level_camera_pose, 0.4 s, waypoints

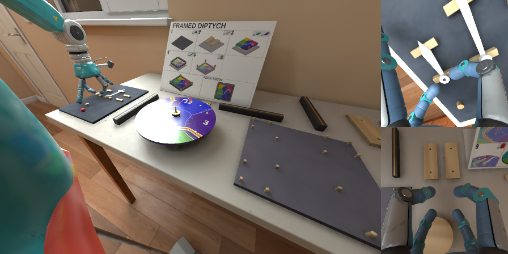R 501 62 114, 32 78 55, 36 44 -83, 40, tips 0 -27 123, 27 0 123, 0 27 123, -27 0 123. L -405 236 526, 0 100 -1, 98 0 -18, 22, tips 0 18 111, 95 0 110, 0 -18 111, -94 0 111. Base. Head 42 39. Camera 1107, 0 63 78, 100 0 0
R625516279532578555536544417040t500500500i500500500m500500500r500500500 L399559381500600499598500482022t500500500i500500500m500500500r500500500 B500500500 E500500

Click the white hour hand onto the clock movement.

L399560381500600499598500482014t500495500i502500498m500505500r497500497 E499500
